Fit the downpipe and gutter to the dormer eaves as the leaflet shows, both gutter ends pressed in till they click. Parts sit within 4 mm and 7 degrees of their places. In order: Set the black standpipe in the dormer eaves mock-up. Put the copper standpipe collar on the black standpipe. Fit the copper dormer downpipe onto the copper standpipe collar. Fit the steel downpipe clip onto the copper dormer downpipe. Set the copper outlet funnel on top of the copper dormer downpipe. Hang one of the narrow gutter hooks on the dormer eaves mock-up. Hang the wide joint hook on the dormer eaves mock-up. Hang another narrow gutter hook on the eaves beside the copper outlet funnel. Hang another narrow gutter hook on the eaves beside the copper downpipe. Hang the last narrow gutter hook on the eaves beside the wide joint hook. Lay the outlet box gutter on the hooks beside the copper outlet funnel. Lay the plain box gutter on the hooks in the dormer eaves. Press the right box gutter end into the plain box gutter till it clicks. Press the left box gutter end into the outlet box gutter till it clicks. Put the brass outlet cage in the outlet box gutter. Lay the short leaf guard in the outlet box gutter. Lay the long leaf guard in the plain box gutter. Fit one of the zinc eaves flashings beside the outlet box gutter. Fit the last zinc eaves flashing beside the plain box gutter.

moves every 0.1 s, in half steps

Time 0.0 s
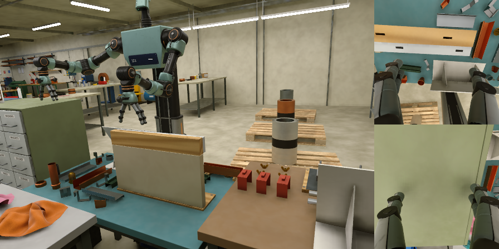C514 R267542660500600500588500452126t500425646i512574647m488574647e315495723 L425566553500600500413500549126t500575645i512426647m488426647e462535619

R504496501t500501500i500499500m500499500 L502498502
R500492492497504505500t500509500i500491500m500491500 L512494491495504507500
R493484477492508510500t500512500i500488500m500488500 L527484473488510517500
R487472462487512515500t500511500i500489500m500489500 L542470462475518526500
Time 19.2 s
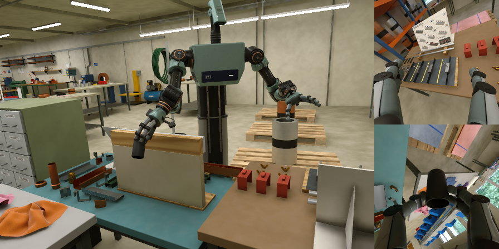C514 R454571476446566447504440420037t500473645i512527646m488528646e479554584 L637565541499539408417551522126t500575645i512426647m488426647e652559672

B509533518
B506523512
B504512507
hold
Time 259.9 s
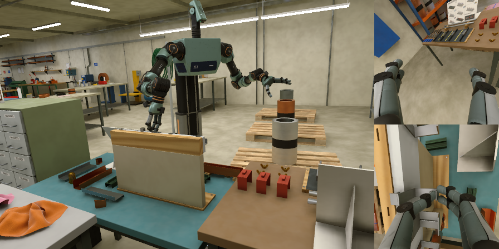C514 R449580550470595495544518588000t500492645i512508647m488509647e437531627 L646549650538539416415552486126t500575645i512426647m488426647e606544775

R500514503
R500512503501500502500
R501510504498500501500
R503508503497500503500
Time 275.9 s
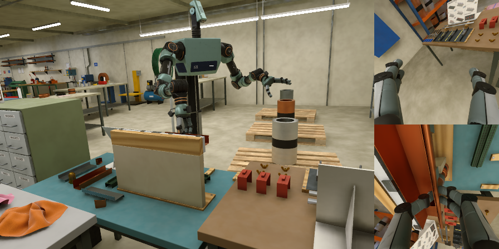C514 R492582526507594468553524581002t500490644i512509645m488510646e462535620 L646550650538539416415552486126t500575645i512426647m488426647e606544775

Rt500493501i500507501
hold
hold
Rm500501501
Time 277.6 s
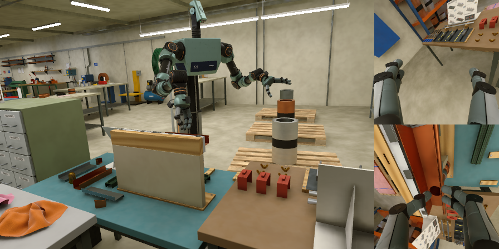C514 R491570525506594465554526580020t500481645i512518646m488518646e459533618 L646549650538539416415552486126t500575645i512426647m488426647e606544775

R497446479489512502500
R497452481490510501500
R498464489492506499500
R499480496
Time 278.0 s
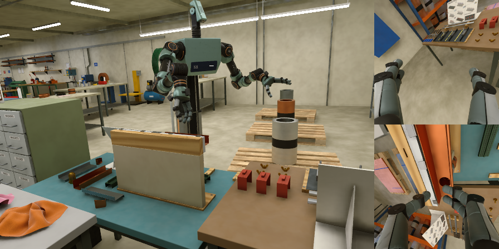C514 R491561521503591459559532574022t500479645i512519646m488520647e460531616 L646550650538539416415552486126t500575645i512426647m488426647e606544775

hold
R498498501
hold
hold
B500493495
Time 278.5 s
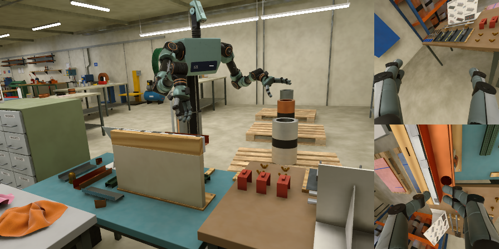C514 R491560521503591458559532574022t500479645i512519646m488520647e460531616 L646549650538539416415552486126t500575645i512426647m488426647e606544775

B499482485
B498469474
B497456464
B497446456
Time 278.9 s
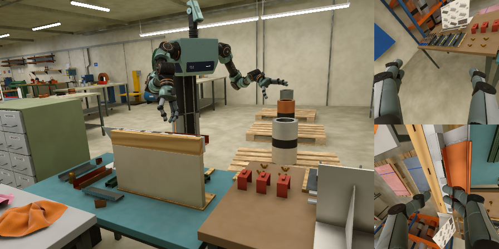C514 R469559518500591458564533569022t500479645i512519646m488520647e443530614 L632550637532539413414551492126t500575645i512426647m488426647e599544763

B496439449
B495435445
R500496506 B495434446
B495435446
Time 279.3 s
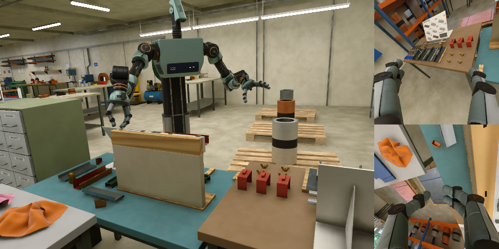C514 R420560514495591458573532560022t500479645i512519646m488520647e404531614 L597549610520539410414552503126t500575645i512426647m488426647e580544738

B495440449
B496446454
B497456463
B498467472
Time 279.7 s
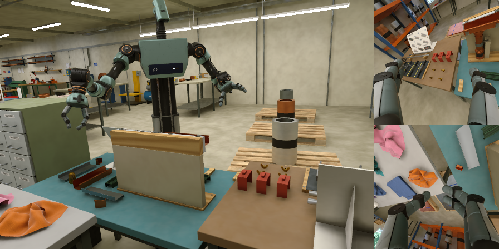C514 R369560518489591459581532550022t500479645i512519646m488520647e370531619 L558549589508539408416552515126t500575645i512426647m488426647e561544718

B499480483
hold
hold
hold
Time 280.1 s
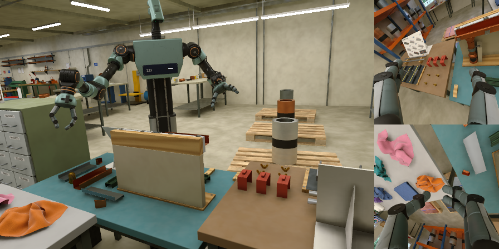C514 R355560521487591460583532546022t500479645i512519646m488520647e363531621 L547549583504539408416552519126t500575645i512426647m488426647e557544714

hold
hold
hold
hold
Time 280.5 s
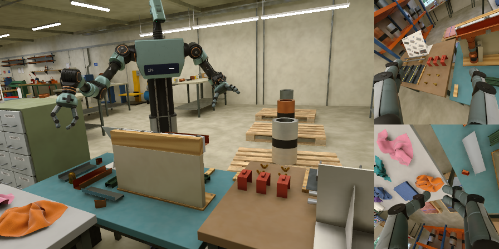C514 R356560521487591460583532546022t500479645i512519646m488520647e363531620 L548550583504539408416551519126t500575645i512426647m488426647e557544714

hold
hold
hold
R502520517502508496500
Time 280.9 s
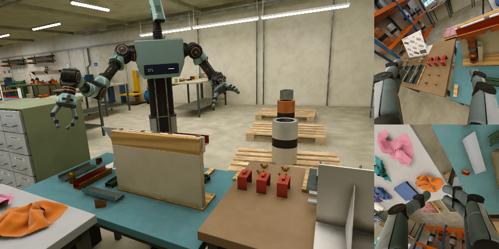C514 R355560521487591460583532546022t500479645i512519646m488520647e362531620 L547550583504539408416552519126t500575645i512426647m488426647e557544714

R500546534506518492500
R501570550510530489500
R502584562511536488500
R507596569514540487500
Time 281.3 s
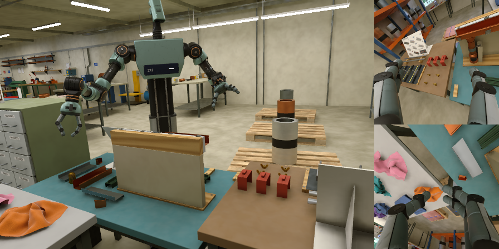C514 R356574530487594468592524531022t500479645i512519646m488520647e361536627 L547549583504539408416552519126t500575645i512426647m488426647e557544714

R509596570515542488500
R510600573515544488500
R508598572514544490500
R507596573512542490500
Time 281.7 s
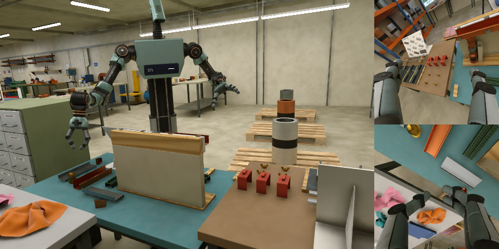C514 R358594545487598482599514503022t500479645i512519646m488520647e362542635 L547550583504539408416552519126t500575645i512426647m488426647e557544714

R507596573512540490500
R505596573512538490500
R506598575511538492500
R508598576511536492500
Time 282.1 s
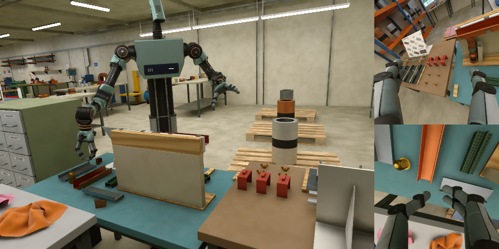C514 R359613558490599492597508479022t500479645i512519646m488520647e364547643 L547549583504539408416552519126t500575645i512426647m488426647e557544714

R510590573510534494500
R508580567507530495500
R507562556506524497500
R503544542505518498500
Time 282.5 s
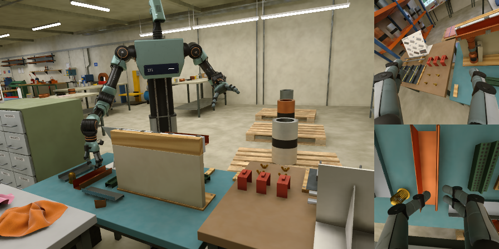C514 R361632574493600501590507456022t500479645i512519646m488520647e366550649 L547549583504539408416552519126t500575645i512426647m488426647e557544714

R502526526503512499500
R502510513
R502502505
hold
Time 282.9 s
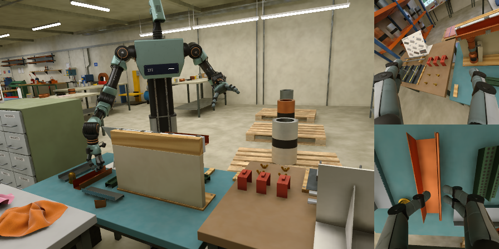C514 R361636577494600503587507452022t500479645i512519646m488520647e367551650 L547549583504539408416552519126t500575645i512426647m488426647e557544714

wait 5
R499498502
R497498501
hold
hold
hold
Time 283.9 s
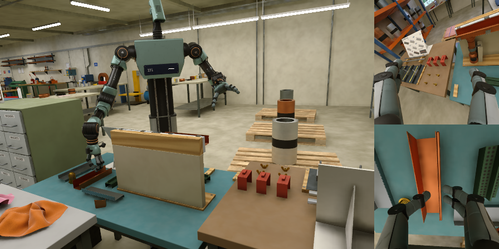C514 R361636577494600503587507452022t500479645i512519646m488520647e366551650 L547549583504539408416552519126t500575645i512426647m488426647e557544714

R500518500m500499500
R499538497501500498500t500507498i500495499m500494498
R499548497t500503500i500497500m500496500
R499544497t500506499i500496499m500495499
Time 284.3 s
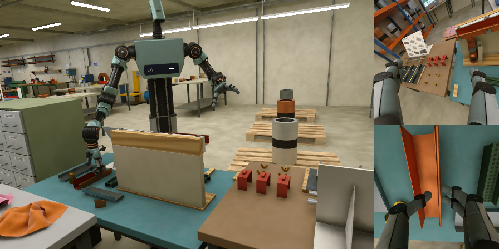C514 R360642576495600504587506452016t500483644i512517646m488516646e369550646 L547549583504539408416552519126t500575645i512426647m488426647e557544714

R501538503t500513495i500489497m500489497
R499526502t500502500i500498500m500498500
R498512504t500507497i500494498m500493498
R499504502t500493503i500504502m500504502
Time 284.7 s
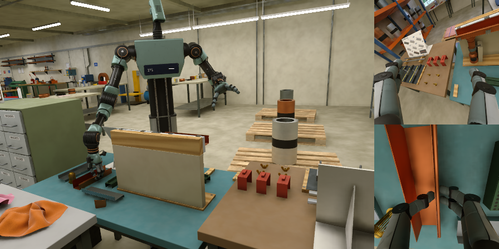C514 R360649576495600504587507452005t500489643i512512645m488512645e372550642 L547549583504539408416551519126t500575645i512426647m488426647e557544714

hold
Rt500494503i500500502m500499502
Ri500496500m500496500
Ri500495500m500494500
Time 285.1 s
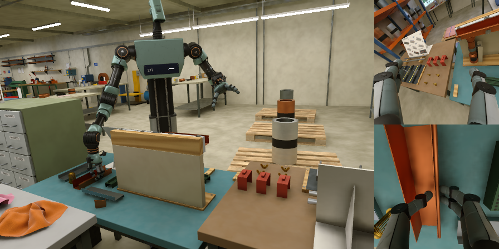C514 R360649576495600504587506452011t500483646i512513647m488512647e372550642 L547549583504539408416552519126t500575645i512426647m488426647e557544714

Ri500495500m500494500
Ri500495500m500495500
Ri500495500m500495500
Rt500502499i500499499m500498499
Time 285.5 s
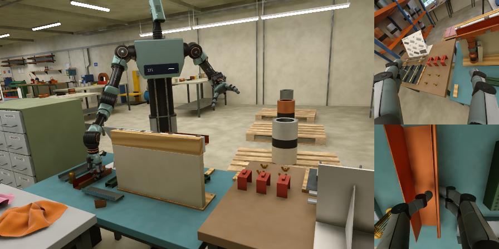C514 R360649576495600504587506452006t500483646i512507647m488506647e372550642 L547549583504539408416552519126t500575645i512426647m488426647e557544714

Rt500511496i500494497m500493496
Rt500520491i500488493m500486492
Rt500523488i500483491m500482490
hold
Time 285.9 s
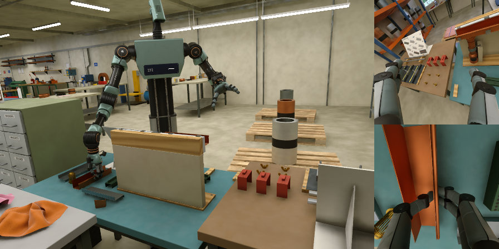C514 R360649576495600504587507452000t500490644i512504645m488504645e372550642 L547549583504539408416552519126t500575645i512426647m488426647e557544714

hold
Rt500519490
hold
R501496503
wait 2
